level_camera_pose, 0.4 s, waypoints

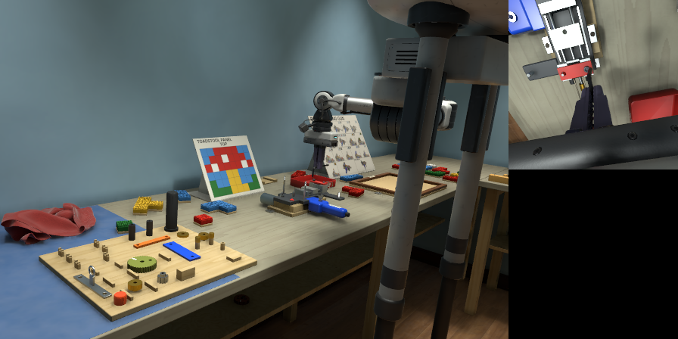R 243 268 1442, 0 100 0, -73 0 68, 4. Base. Camera 397, 1 20 98, 100 -7 0
R561567610500600500427500568004 B500500500

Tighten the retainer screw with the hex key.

R564567607500600500427500568000
